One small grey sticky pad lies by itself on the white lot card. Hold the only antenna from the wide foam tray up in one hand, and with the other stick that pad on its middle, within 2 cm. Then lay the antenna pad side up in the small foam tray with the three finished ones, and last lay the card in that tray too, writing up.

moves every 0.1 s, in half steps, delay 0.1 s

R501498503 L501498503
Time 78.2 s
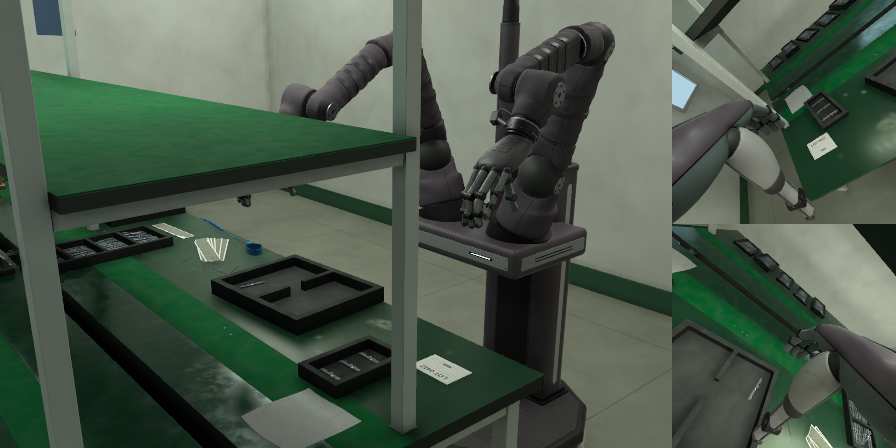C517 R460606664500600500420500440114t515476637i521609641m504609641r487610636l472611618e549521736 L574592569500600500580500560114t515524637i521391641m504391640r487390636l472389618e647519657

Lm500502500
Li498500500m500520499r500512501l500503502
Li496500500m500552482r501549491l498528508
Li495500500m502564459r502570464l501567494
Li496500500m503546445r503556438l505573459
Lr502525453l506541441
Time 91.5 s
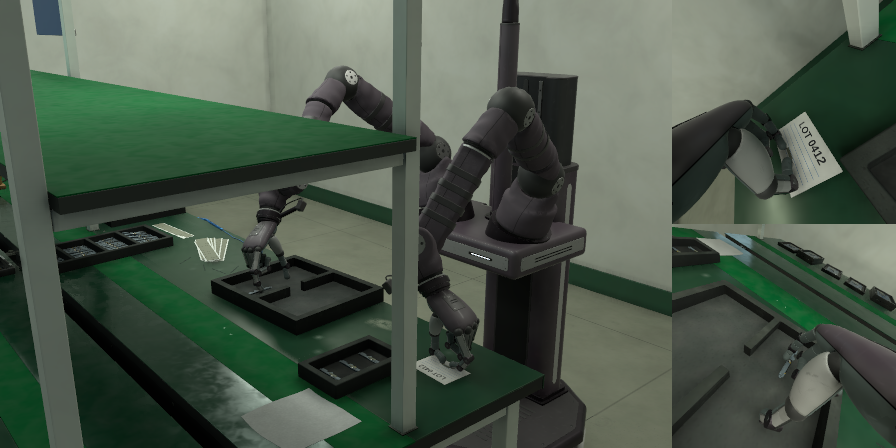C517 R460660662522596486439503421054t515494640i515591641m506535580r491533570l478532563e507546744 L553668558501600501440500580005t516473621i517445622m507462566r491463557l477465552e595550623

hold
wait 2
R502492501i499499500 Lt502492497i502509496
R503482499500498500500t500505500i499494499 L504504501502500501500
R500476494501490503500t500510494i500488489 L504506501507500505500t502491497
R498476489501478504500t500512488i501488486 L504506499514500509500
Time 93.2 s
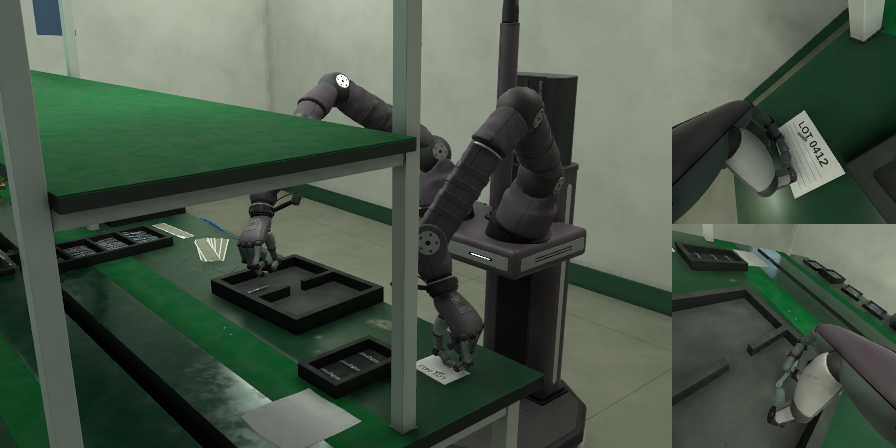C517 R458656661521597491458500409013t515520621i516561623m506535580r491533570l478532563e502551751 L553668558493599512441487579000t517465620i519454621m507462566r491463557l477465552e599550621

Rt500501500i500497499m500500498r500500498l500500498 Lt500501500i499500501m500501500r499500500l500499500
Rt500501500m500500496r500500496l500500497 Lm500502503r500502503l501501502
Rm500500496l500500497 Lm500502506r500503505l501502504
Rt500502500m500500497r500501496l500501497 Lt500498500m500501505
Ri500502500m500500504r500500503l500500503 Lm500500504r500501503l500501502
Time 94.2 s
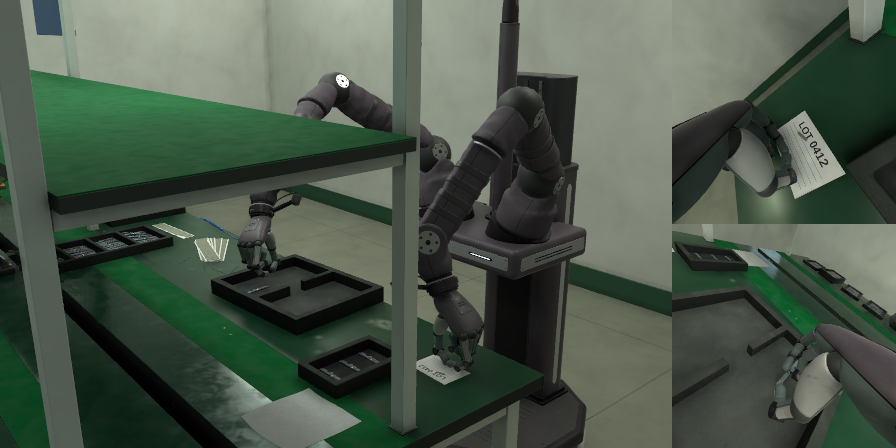C517 R458656661521597491458500409009t516523621i516560623m507535579r491533570l478532563e502551751 L554667558493599512441487579000t517466621i518454621m507464571r491466563l478467557e599550621

hold
hold
hold
hold
hold
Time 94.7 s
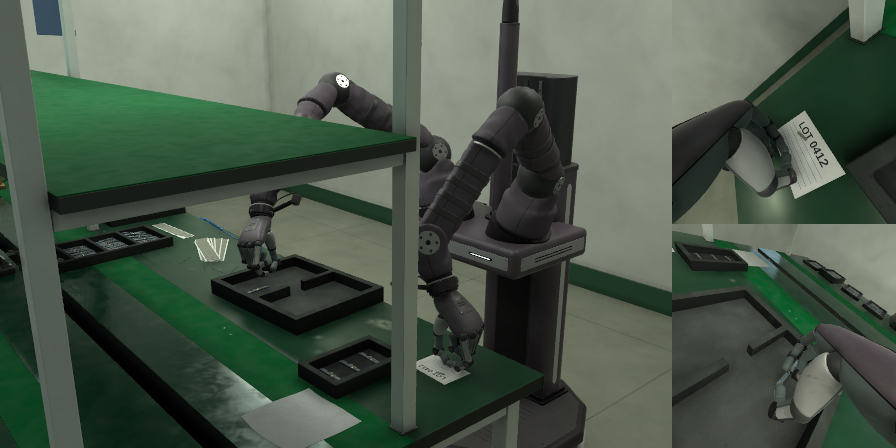C517 R458656661521597491458500409009t516523621i516561623m507535580r491533570l478532563e502551751 L554667558493599512441487579000t517466621i518454621m507464571r491466563l478467557e599550621

hold
hold
hold
hold
hold
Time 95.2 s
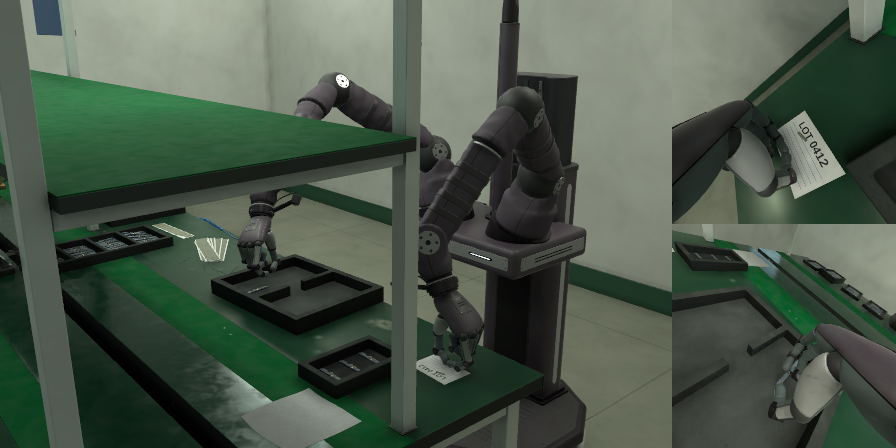C517 R458656661521597491458500409009t516523621i516561623m507535580r491533570l478532563e502551751 L554667558493599512441487579000t517466621i518454621m507464571r491466563l478467557e599550621

hold
hold
hold
hold
hold
hold
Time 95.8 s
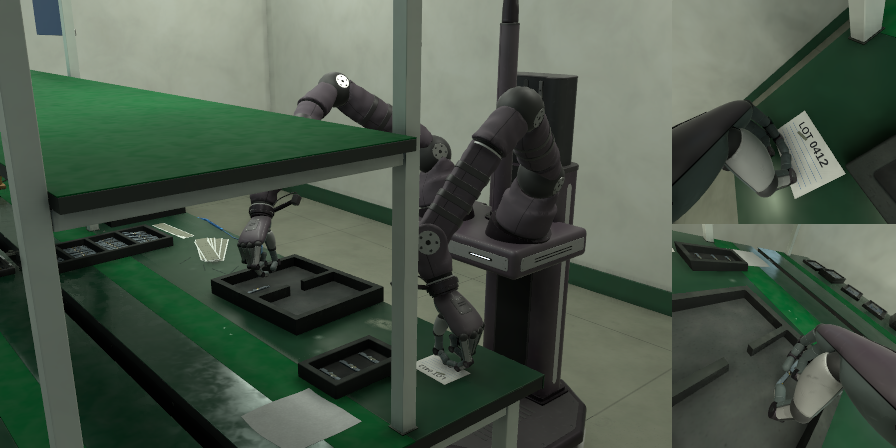C517 R458656661521597491458500409009t516523621i516561623m507535580r491533570l478532563e502551751 L554667558493599512441487579000t517466621i518454621m507464571r491466563l478467557e599550621

hold
hold
hold
hold
hold
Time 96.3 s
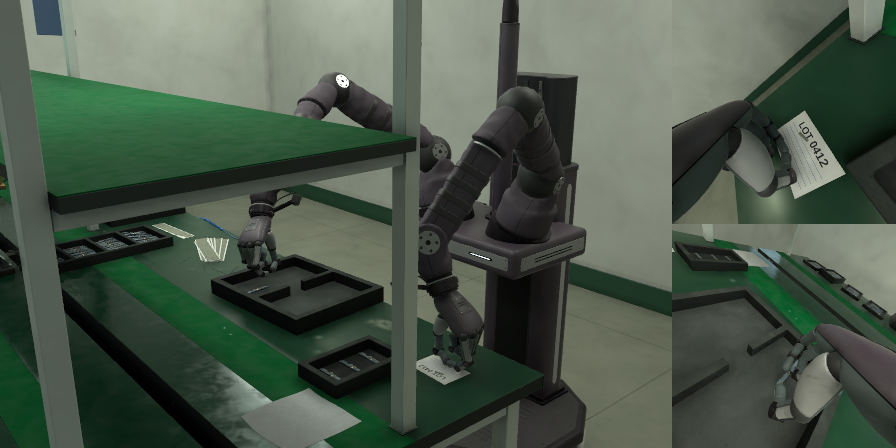C517 R458656661521597491458500409009t516523621i516561623m507535580r491533570l478532563e502551751 L554667558493599512441487579000t517466621i518454621m507464571r491466563l478467557e599550621

hold
hold
hold
hold
hold
